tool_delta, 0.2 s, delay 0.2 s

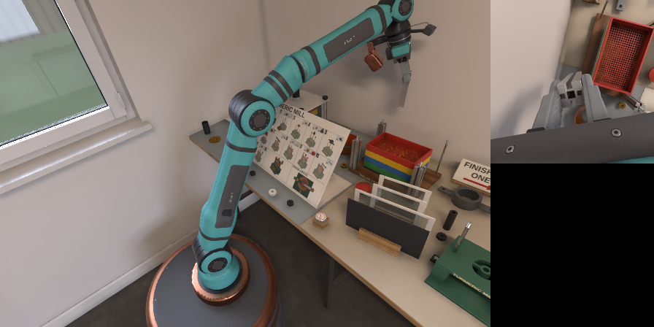R 504 410 922, 30 94 -15, -45 0 -89, 24. Base. Camera 754, -9 60 79, 99 15 0

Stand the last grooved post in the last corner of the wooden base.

R597571542485501539494 B500500500
